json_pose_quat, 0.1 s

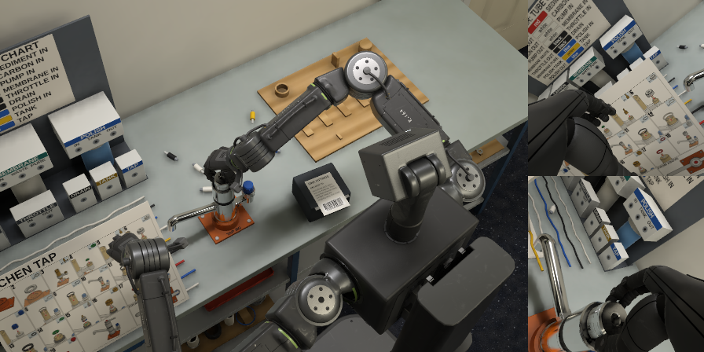R 494 111 203, 1 -7 -100, 93 36 -2, 33, tips 11 14 104, 22 59 106, 6 60 105, -9 36 47, -18 35 42. L 394 410 301, 0 0 -100, -100 0 0, 81, tips 13 10 103, 18 -89 104, 3 -90 105, -11 -90 102, -24 -88 86. Base. Camera -263 628 1597, 42 -36 -83, -65 -76 1
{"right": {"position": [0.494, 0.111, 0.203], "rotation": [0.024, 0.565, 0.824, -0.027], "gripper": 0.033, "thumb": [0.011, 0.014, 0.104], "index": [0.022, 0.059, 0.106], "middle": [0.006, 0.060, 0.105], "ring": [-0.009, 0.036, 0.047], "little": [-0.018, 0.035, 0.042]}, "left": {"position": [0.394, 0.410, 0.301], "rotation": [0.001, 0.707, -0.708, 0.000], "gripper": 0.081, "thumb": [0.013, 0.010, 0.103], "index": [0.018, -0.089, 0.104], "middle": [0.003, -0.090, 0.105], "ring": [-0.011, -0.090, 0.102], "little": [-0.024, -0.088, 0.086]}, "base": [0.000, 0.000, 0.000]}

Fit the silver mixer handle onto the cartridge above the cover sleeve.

{"right": {"position": [0.494, 0.111, 0.193], "rotation": [0.025, 0.564, 0.825, -0.026], "gripper": 0.019, "thumb": [0.017, 0.055, 0.087], "index": [0.018, 0.038, 0.098], "middle": [0.005, 0.038, 0.096], "ring": [-0.009, 0.037, 0.046], "little": [-0.018, 0.034, 0.043]}, "left": {"rotation": [0.002, 0.707, -0.707, 0.000]}}
